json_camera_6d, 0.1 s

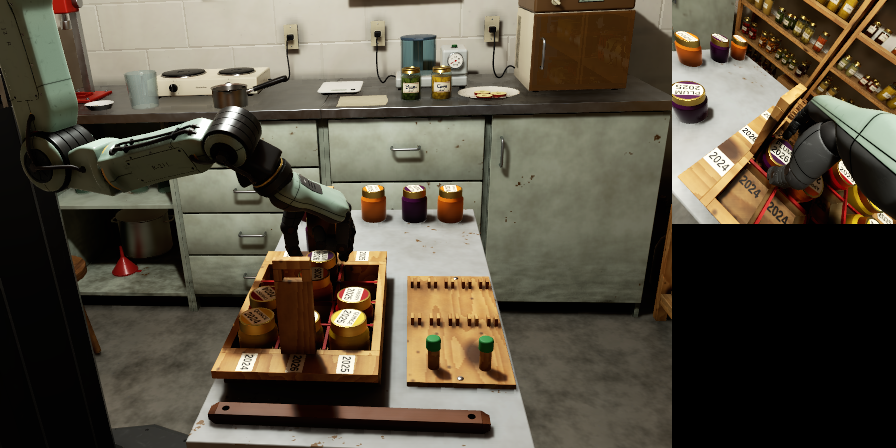R -24 51 1046, 3 86 51, 99 -10 12, 36, tips 20 18 148, 19 94 150, 8 52 88, -13 49 78. Base. Camera 531, -5 -92 -38
{"arm": {"position": [-0.024, 0.051, 1.046], "rotation": [-0.157, -0.498, 0.853, 0.987, -0.103, 0.122], "gripper": 0.036, "thumb": [0.020, 0.018, 0.148], "index": [0.019, 0.094, 0.150], "middle": [0.008, 0.052, 0.088], "ring": [-0.013, 0.049, 0.078]}, "base": [0.000, 0.000, 0.000]}

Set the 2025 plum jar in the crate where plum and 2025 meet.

{"arm": {"position": [-0.025, 0.032, 1.038], "rotation": [-0.157, -0.497, 0.853, 0.987, -0.103, 0.122], "gripper": 0.036, "thumb": [0.020, 0.018, 0.148], "index": [0.019, 0.094, 0.150], "middle": [0.008, 0.052, 0.089], "ring": [-0.013, 0.049, 0.079]}, "base": [0.000, 0.000, 0.000]}
